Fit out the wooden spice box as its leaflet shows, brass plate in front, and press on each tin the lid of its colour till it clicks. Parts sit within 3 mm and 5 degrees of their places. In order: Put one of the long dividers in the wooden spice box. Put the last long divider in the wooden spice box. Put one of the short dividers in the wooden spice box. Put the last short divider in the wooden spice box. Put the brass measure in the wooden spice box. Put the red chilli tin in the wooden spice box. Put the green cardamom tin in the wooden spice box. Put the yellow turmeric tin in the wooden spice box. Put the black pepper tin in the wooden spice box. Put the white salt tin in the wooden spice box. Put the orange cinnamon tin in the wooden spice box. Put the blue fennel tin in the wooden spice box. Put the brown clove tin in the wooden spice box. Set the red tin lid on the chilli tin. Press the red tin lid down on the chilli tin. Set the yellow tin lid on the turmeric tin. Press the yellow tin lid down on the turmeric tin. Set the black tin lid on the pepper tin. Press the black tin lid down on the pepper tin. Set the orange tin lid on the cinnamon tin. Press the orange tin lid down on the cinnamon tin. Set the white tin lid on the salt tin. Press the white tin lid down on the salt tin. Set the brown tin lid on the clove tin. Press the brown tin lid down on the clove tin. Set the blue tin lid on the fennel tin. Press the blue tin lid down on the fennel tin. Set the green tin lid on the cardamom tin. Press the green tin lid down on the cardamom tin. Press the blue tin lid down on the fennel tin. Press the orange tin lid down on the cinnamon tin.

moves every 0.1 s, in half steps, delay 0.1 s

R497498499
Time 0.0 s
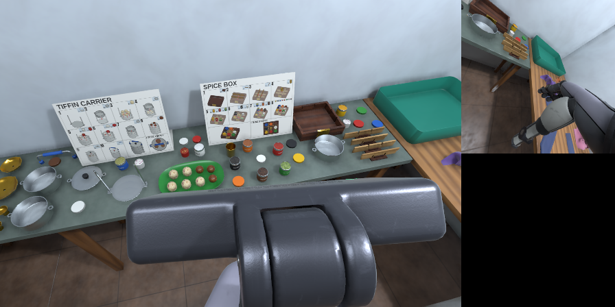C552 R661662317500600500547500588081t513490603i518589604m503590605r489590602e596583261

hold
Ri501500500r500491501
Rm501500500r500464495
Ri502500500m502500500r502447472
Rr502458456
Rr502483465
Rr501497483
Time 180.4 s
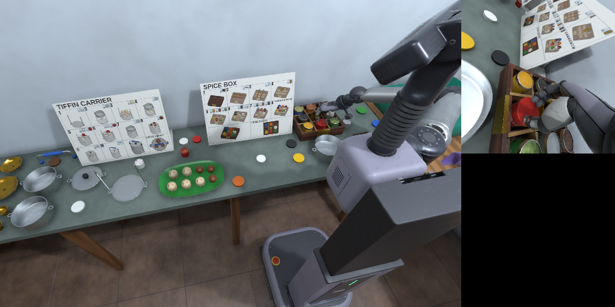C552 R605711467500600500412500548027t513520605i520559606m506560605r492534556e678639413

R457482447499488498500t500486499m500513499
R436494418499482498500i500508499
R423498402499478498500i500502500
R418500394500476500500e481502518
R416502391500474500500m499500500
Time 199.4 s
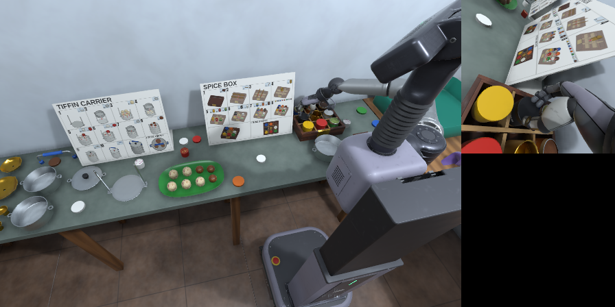C552 R586710478500600500405500532028t513519605i520559606m505560605r492534555e660641426

R499522498
Ri500501500
R501522497t500502499
Ri500502500
hold
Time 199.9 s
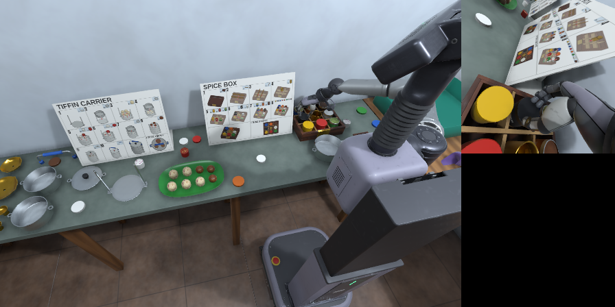C552 R585711478499600501405499532028t513518604i520558605m505559605r492534555e660641426

Ri500503500
Rt500502500i500501500
R499514498t500505500i500498500m500498500r500500499
R499502498500500500500t501507499i500497500m500497499r500500498
R499492498r500500497
R499480498
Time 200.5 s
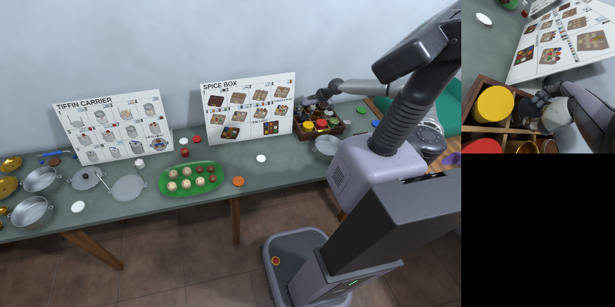C552 R585711478500600501405500532028t512518604i520558605m505558605r492534554e660641426

R500474483500504500500t500503500i499500500m500501501
R507478449499512498500t499492501i500508501m500508501r500500501e531468481
R497488415499522498500t499483501i500515501m500515501r500500503e536460478
R477496388499528498500t500482500i500516500m500515500e520452484
R445496377500532500500t500488500m500510500e502462496
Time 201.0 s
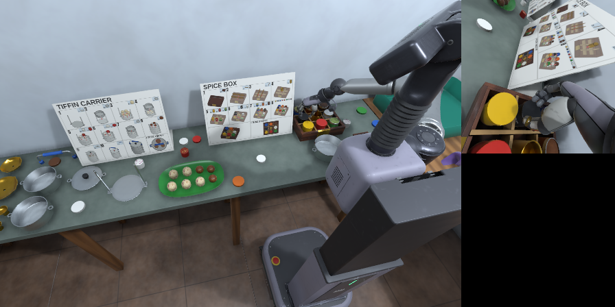C552 R586708474500600500406500535030t513519604i520561606m505562605r492534553e664637424

R424500378498532501500e481488511
R411498384498534501500e464518522
R407498389499534503500e448528531
R404496391501536502500e424536537
R402496392501534502500
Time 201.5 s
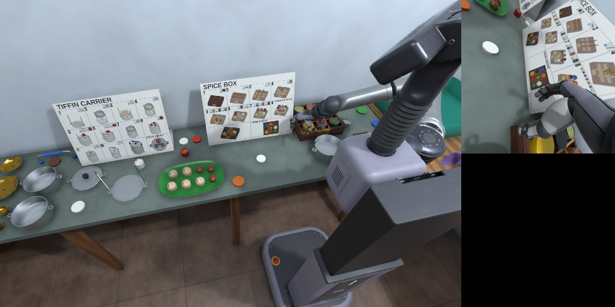C552 R573708447501600499418501557058t512504604i519575605m505574605r492534555e660634426

R402498392501534502500
R404500391501534502500
R410510397501534502500
R421522409501534502500
R440538430500530500500e391554500
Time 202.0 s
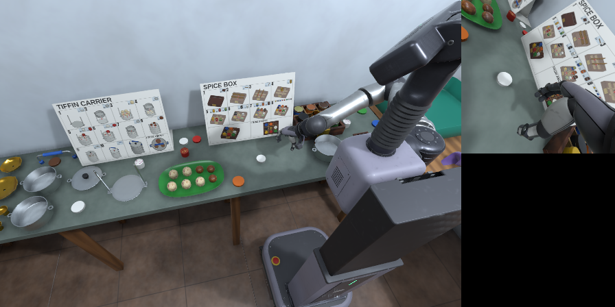C552 R555708427500600500432500573058t512504604i519575605m505574605r492534555e637642433

R462548455500524500500e424558491
R481544476500516500500e458544492
R494530492
hold
hold
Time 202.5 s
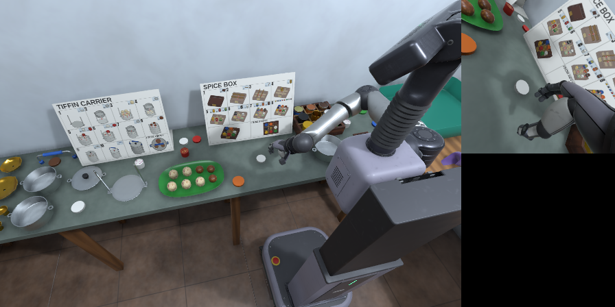C552 R545716416500600500447500585058t512504604i519575605m505574605r492534555e621651433

hold
hold
B499503500
B496513500
B492527499
B488542499
